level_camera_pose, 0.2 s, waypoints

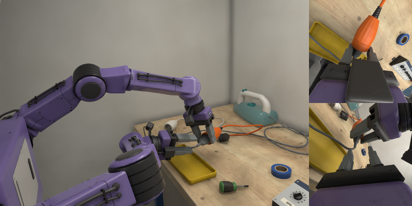R 91 422 801, 93 20 32, 27 -94 -19, 45. L 155 433 850, 28 96 2, 80 -22 -56, 45. Camera 529, -3 31 95, 100 9 0
R523606450593520532527406481045 L539608463528596502580478444045

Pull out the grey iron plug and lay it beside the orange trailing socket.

R522606451592521533528406481046 L539608462528596502580477445005
